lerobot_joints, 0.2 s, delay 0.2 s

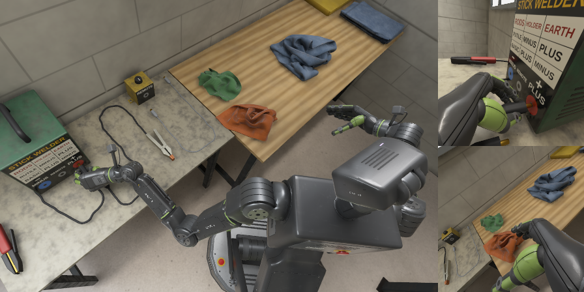R joints 56 40 -21 141 -108 89 -75, 361 -56 334, -3 84 -53, 99 -6 -15, 96, tips 15 -12 123, 21 106 124, 4 106 125, -13 107 122, -28 104 102. L joints -16 30 62 92 -17 -61 102, 153 824 63, 41 63 -66, 72 -67 -19, 16, tips 16 -30 125, 26 -60 125, 6 -62 127, -10 -43 56, -22 -42 51. Torso joints 385. Base. Camera -175 404 1022, 47 -8 -88, 8 -99 13
{"right_j1.pos": 55.9, "right_j2.pos": 39.6, "right_j3.pos": -20.9, "right_j4.pos": 141.0, "right_j5.pos": -107.8, "right_j6.pos": 89.0, "right_j7.pos": -74.8, "right_grip.pos": 100, "right_thumb_x.pos": 14.9, "right_thumb_y.pos": -12.0, "right_thumb_z.pos": 123.1, "right_index_x.pos": 21.1, "right_index_y.pos": 105.6, "right_index_z.pos": 124.2, "right_middle_x.pos": 3.9, "right_middle_y.pos": 106.3, "right_middle_z.pos": 125.3, "right_ring_x.pos": -12.5, "right_ring_y.pos": 106.7, "right_ring_z.pos": 121.6, "right_little_x.pos": -28.2, "right_little_y.pos": 104.3, "right_little_z.pos": 102.2, "left_j1.pos": -16.2, "left_j2.pos": 30.1, "left_j3.pos": 62.3, "left_j4.pos": 91.5, "left_j5.pos": -16.7, "left_j6.pos": -60.6, "left_j7.pos": 102.2, "left_grip.pos": 16, "left_thumb_x.pos": 15.7, "left_thumb_y.pos": -30.4, "left_thumb_z.pos": 124.7, "left_index_x.pos": 26.2, "left_index_y.pos": -60.2, "left_index_z.pos": 125.0, "left_middle_x.pos": 5.8, "left_middle_y.pos": -62.1, "left_middle_z.pos": 126.7, "left_ring_x.pos": -9.9, "left_ring_y.pos": -43.0, "left_ring_z.pos": 55.6, "left_little_x.pos": -21.6, "left_little_y.pos": -42.0, "left_little_z.pos": 50.9, "t1.pos": 385.2, "forward.pos": 0.0, "left.pos": 0.0, "turn_left.pos": 0.0}

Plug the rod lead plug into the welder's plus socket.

{"right_j1.pos": 56.0, "right_j2.pos": 39.5, "right_j3.pos": -21.1, "right_j4.pos": 141.0, "right_j5.pos": -107.9, "right_j6.pos": 89.0, "right_j7.pos": -74.8, "right_grip.pos": 100, "right_thumb_x.pos": 14.9, "right_thumb_y.pos": -12.0, "right_thumb_z.pos": 123.1, "right_index_x.pos": 21.1, "right_index_y.pos": 105.6, "right_index_z.pos": 124.2, "right_middle_x.pos": 3.9, "right_middle_y.pos": 106.3, "right_middle_z.pos": 125.3, "right_ring_x.pos": -12.6, "right_ring_y.pos": 106.7, "right_ring_z.pos": 121.6, "right_little_x.pos": -28.2, "right_little_y.pos": 104.3, "right_little_z.pos": 102.2, "left_j1.pos": -15.1, "left_j2.pos": 31.3, "left_j3.pos": 61.7, "left_j4.pos": 89.5, "left_j5.pos": -17.2, "left_j6.pos": -60.2, "left_j7.pos": 102.4, "left_grip.pos": 1, "left_thumb_x.pos": 23.2, "left_thumb_y.pos": -82.2, "left_thumb_z.pos": 93.6, "left_index_x.pos": 19.1, "left_index_y.pos": -35.6, "left_index_z.pos": 113.2, "left_middle_x.pos": 4.5, "left_middle_y.pos": -32.4, "left_middle_z.pos": 109.5, "left_ring_x.pos": -10.0, "left_ring_y.pos": -43.3, "left_ring_z.pos": 55.5, "left_little_x.pos": -21.3, "left_little_y.pos": -42.0, "left_little_z.pos": 50.8, "t1.pos": 385.2, "forward.pos": 0.0, "left.pos": 0.0, "turn_left.pos": 0.0}
